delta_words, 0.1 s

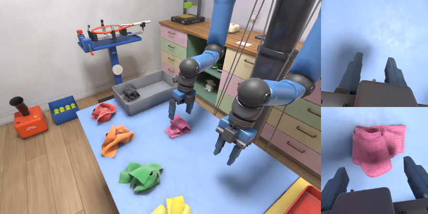R 75 528 624, -13 99 -9, -82 -16 -55, 94. L 190 474 347, -20 97 -17, -63 1 78, 40. Base. Camera 607, -2 62 79, 100 3 0

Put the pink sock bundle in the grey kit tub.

R right 7 down 12 near 6 tipnear 3 cw 1 tipleft 5 close 4 L right 0 B500500500
